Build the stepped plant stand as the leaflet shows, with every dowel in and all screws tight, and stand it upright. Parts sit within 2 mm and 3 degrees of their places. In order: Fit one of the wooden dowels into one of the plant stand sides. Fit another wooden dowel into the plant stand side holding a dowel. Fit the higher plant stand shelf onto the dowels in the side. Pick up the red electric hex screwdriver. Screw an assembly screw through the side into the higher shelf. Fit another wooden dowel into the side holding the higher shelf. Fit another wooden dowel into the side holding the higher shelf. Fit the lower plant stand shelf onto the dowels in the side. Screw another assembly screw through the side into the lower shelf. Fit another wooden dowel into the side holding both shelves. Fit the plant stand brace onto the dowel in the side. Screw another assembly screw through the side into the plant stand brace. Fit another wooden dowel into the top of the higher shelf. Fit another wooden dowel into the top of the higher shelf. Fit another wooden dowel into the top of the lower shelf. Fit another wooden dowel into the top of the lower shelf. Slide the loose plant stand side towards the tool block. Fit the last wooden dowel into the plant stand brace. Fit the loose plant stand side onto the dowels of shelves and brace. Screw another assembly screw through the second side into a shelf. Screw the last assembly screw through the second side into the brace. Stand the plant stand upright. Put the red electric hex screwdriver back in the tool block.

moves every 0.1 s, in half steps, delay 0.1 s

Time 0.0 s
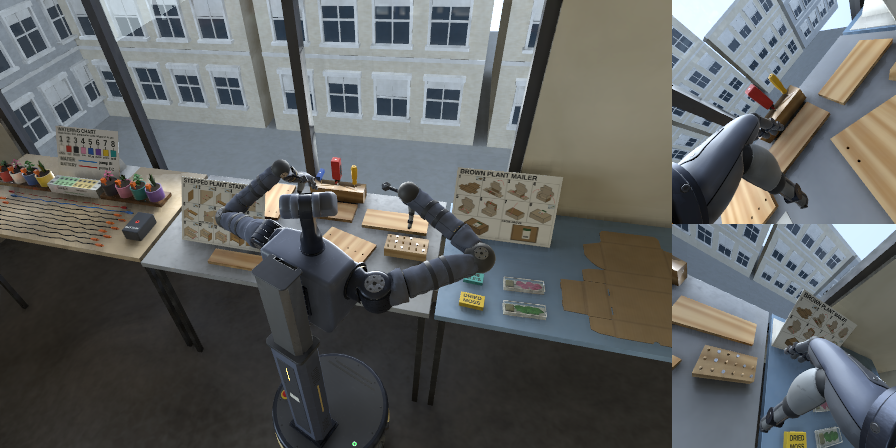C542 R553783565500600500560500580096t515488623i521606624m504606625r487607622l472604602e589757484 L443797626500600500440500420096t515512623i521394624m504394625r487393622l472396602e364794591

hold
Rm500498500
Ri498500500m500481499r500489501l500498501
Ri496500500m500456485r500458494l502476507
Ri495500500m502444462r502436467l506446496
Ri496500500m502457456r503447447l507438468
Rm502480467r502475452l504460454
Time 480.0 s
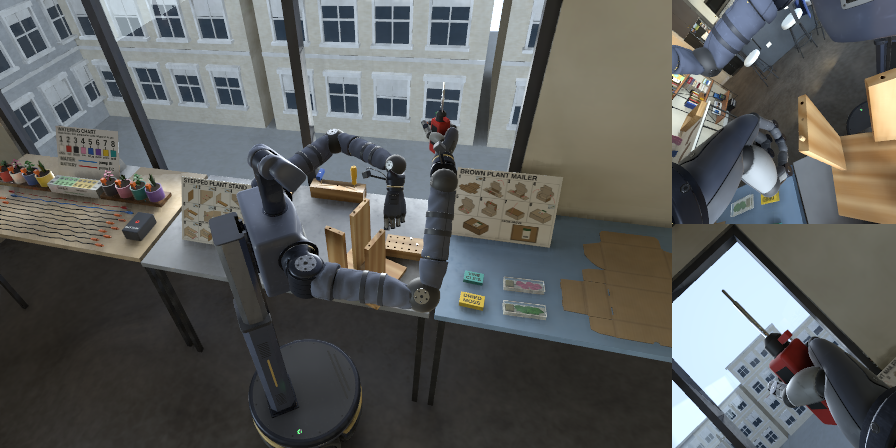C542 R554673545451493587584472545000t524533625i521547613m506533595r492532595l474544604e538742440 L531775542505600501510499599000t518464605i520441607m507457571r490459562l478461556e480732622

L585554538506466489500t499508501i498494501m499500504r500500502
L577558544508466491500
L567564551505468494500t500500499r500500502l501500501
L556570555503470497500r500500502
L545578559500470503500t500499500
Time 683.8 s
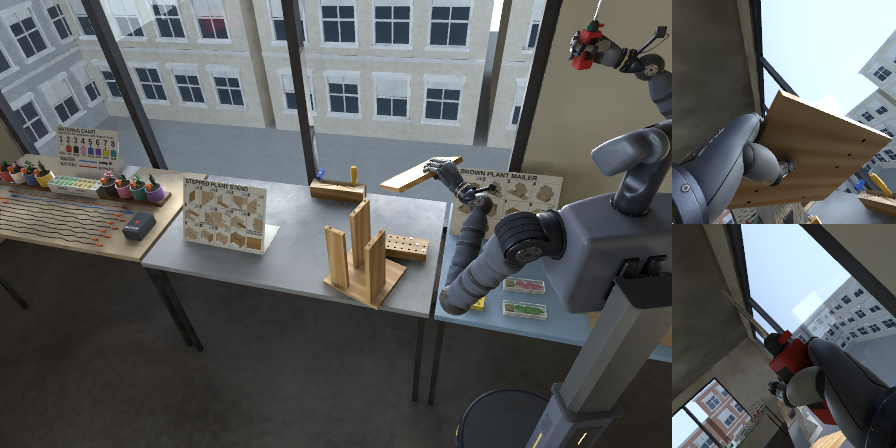C542 R657632570403493478481472594000t524533625i521547613m506533595r492532595l474544604e753702524 L562731565439541568520591463012t517467624i525440625m503440624r487441622l472440609e568775459

L451508482519478523500i495516493r501505498l501503499
L449512481518476525500i496518493
L445520482518476525500i498521491
L445526482518476525500e477492488
L443534481515476526500t501464482i496520492l501501500
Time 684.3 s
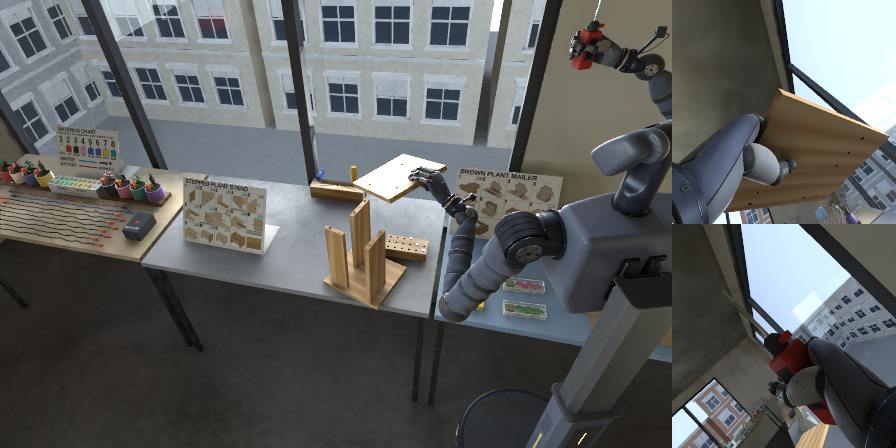C542 R657632570403493478481472594000t524533625i521547613m506533595r492532595l474544604e753702524 L545736560418514556505598482012t517467624i525440625m504440624r487441622l473441608e565775452

L443540481515476528500i495518492l502502500
L441550480513476527500
L441558480513476527500i498521491
L440566482511476526500
L442570483509478525500
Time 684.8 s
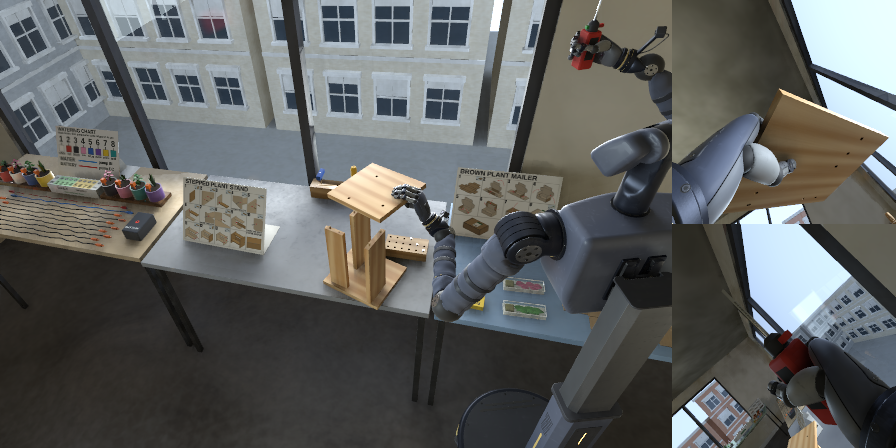C542 R657632570403493478481472594000t524533625i521547613m506533595r492532595l474544604e753702524 L529750555408489537484598492012t517467624i522439625m504440624r487442622l474441609e561773454

L450566486505480524500
L460554488505484519500
L478530491
L493508495500496504500
L503494497501498503500
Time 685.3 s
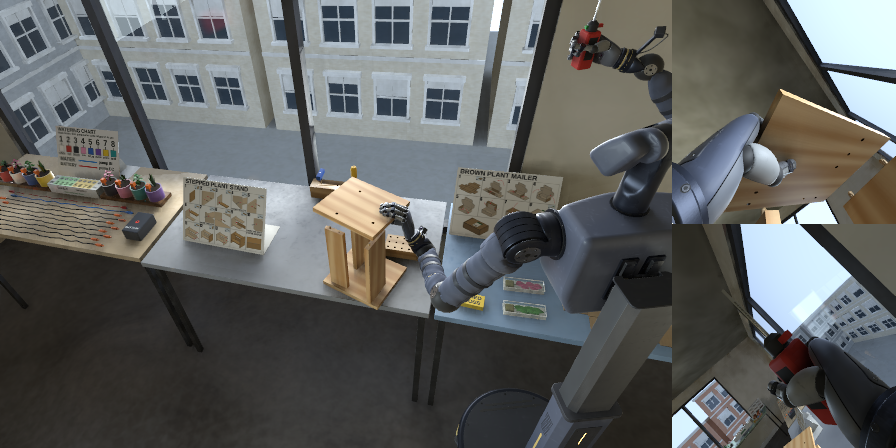C542 R656633571403493478481472594000t524533625i521547613m506533595r492532595l474544604e753702524 L520762552407476527473596492012t517467624i523439625m504440624r487442622l474441609e561772460

L503494497
hold
hold
hold
L502504496501498498500
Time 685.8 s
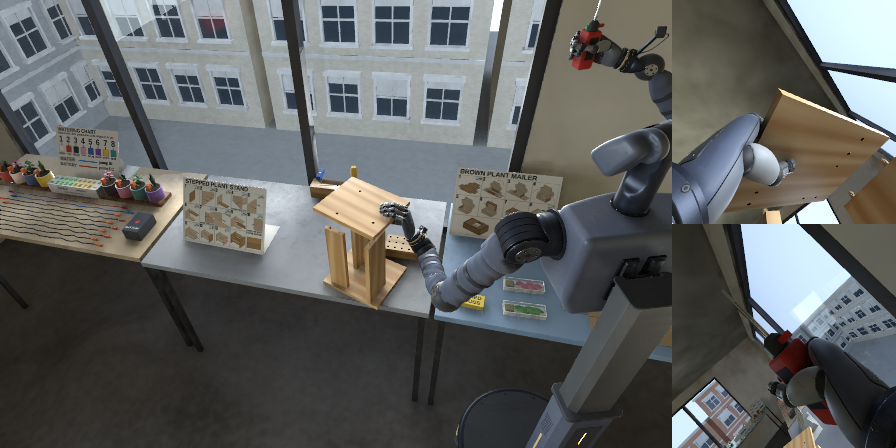C542 R657632570403493478481472594000t524533625i521547613m506533595r492532595l474544604e753702524 L520762552406476526474596492012t517467624i523439625m504440624r487442622l474441609e561772460

L504512495502494494500t500464482m500505498l500502499
L504518495503492493500
L503518497503494493500
L502520496503496497500
L502518496
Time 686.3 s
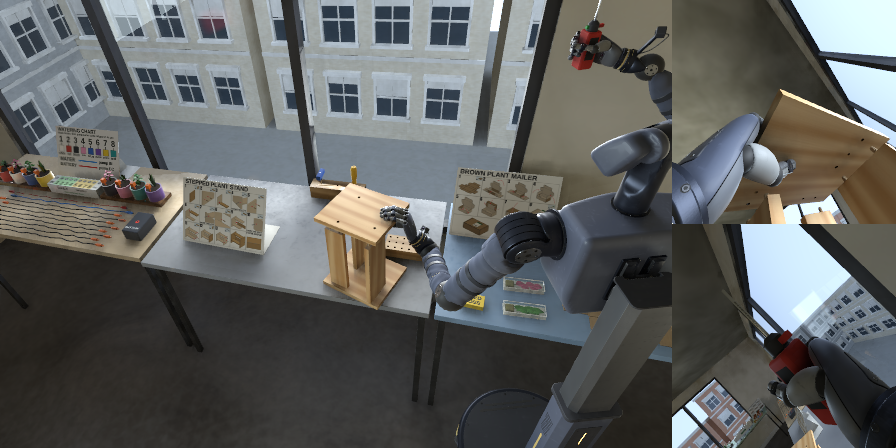C542 R657632570403493478481472594000t524533625i521547613m506533595r492532595l474544604e753702524 L520768551404483521481598492012t516467624i523439625m503440624r487442622l473441609e566773463

L501510498
hold
L502496496
hold
hold
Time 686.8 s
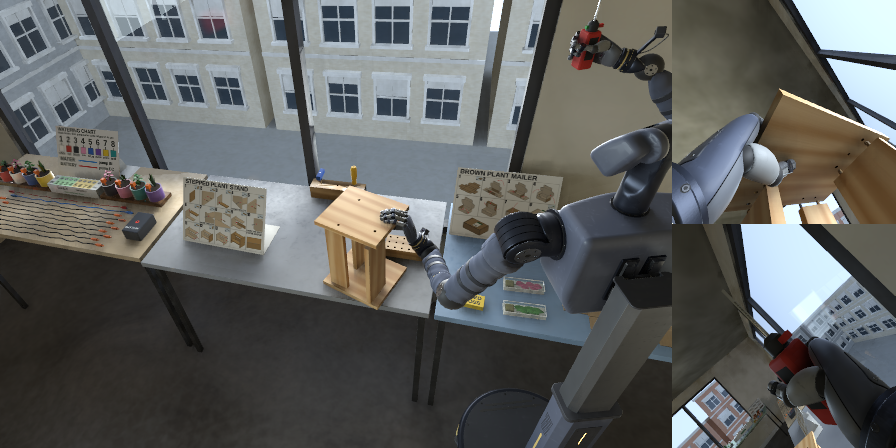C542 R657632570403493478481472594000t524533625i521547613m506533595r492532595l474544604e753702524 L520769551404483521481598493012t516467624i523440625m503440624r487442622l473441609e566773464

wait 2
L501500498502502501500
L501504498
L501508498
L501506498
L501506498
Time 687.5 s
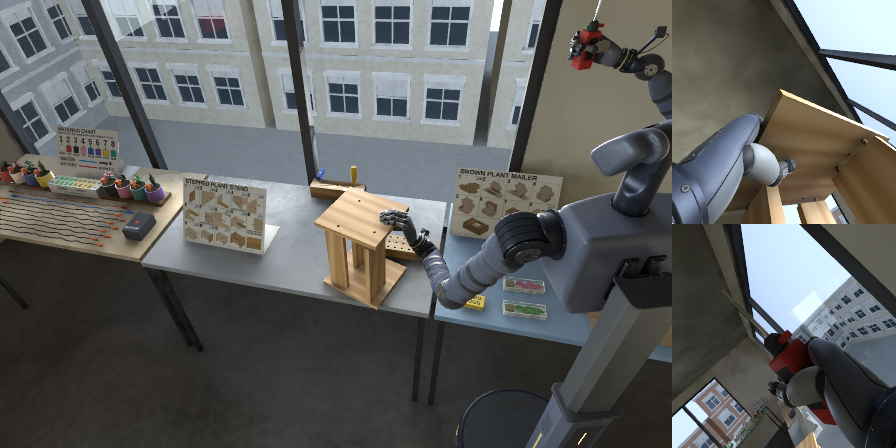C542 R657632570403493478481472594000t524533625i521547613m506533595r492532595l474544604e753702524 L520771551404484521482598493012t516467624i523440625m503440624r487442622l473441609e567774464

L501504498
hold
hold
hold
L500496500500500500500
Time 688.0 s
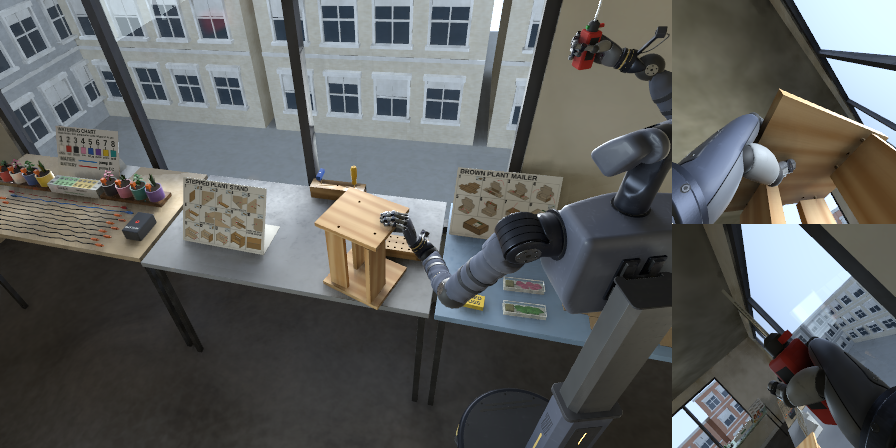C542 R657632570403493478481472594000t524533625i521547613m506533595r492532595l474544604e753702524 L520772551404483521481598493012t516466624i523439625m503440624r487441622l473441608e567773465

Lt500464482i497522490m501504499
hold
hold
L500496496i503524489m500505498
hold
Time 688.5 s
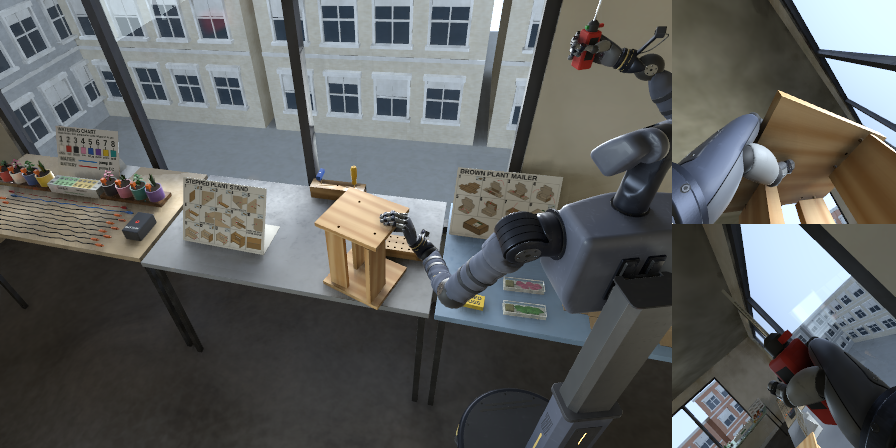C542 R657633571403493478481472594000t524533625i521547613m506533595r492532595l474544604e753702524 L520772552404484522482598493012t514466624i516440625m504440625r487441622l473441608e567774464

hold
Li499522490l500502500
L501496498500500500500
hold
L500496496i504525488l499503499
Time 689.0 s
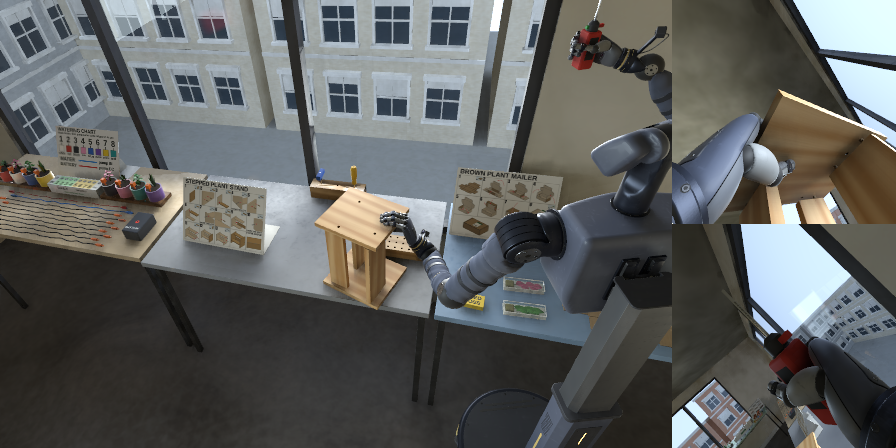C542 R657632570403493478481472594000t524533625i521547613m506533595r492532595l474544604e753702524 L520772552404484522482598493012t514466624i516440625m503440625r487441622l473441609e567774464

hold
L500498496t500472488i503520491m500503499r501503499l500502499
Lt499490497i499507498m500501500r500501500l500501500
Lt498501500i495499500m500499500r500499500l500499500
Lt499502500i497498500m500498500r500498500l499498500
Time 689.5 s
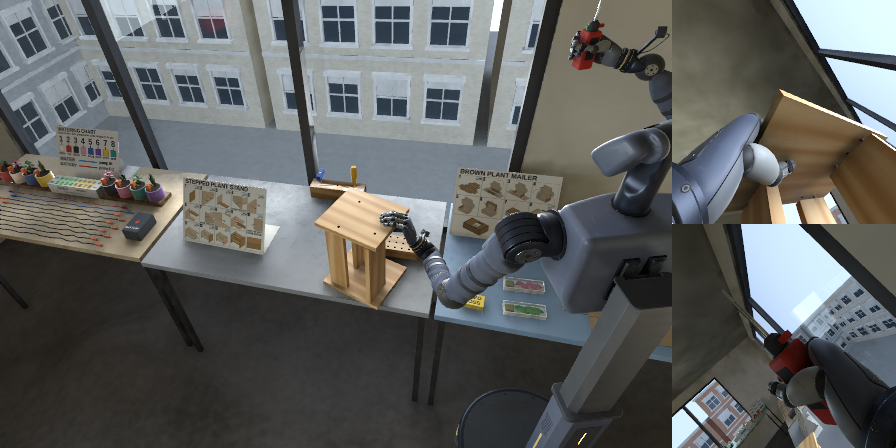C542 R657632570403493478481472594000t524533625i521547613m506533595r492532595l474544604e753702524 L520772551404484521482598493012t515467624i518440625m503440625r487441622l472441609e567774464

Lt499502500i497497500m500496500r500496500l499496500
Lt499503500i499496500m500495500r500495500l501495500
Lt500512499i500488500m500488500r500486500l501487501
Lt500516499i502487500m501488500r500485500l500486501
Lt500511500i504490500m501490500l500487500
